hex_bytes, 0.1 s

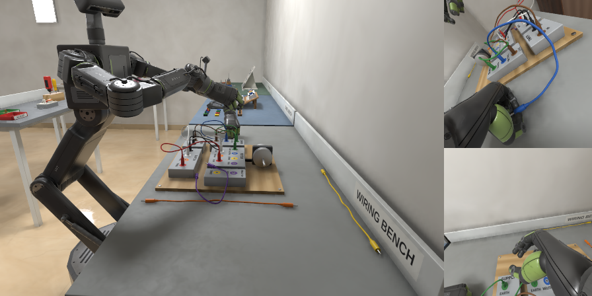R 50 201 1091, 34 72 60, 89 -5 -45, 22, tips 15 28 125, 24 65 125, 7 65 125, -10 40 66, -21 39 59. L 33 424 1310, 1 100 -1, -10 1 100, 2, tips 17 -33 105, 19 -57 107, 6 -43 74, -10 -40 66, -21 -39 59. Base. Camera 407, 0 33 94, 100 0 0

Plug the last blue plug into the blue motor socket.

800800800800800800C488008008008008008008008008008008008008008008008047FF7EC800800800FFF8027EB7FB8018197FB800800800800800800800800800800800800
